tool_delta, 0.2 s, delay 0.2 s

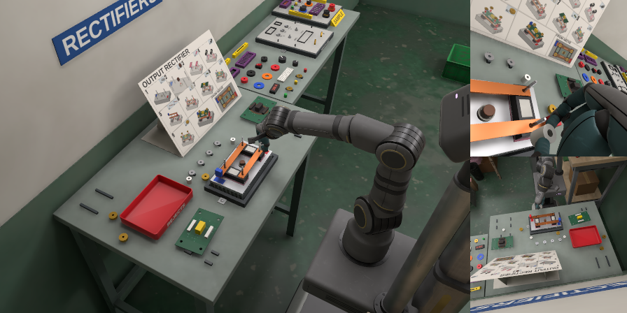R 86 889 930, 1 100 -1, -23 2 97, 6, tips 14 26 90, 15 51 91, 5 37 53. Base. Camera 1032, 0 71 71, 100 0 0

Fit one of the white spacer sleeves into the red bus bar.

R565453514498501555494t501505498i501495497m500500500 B500500500
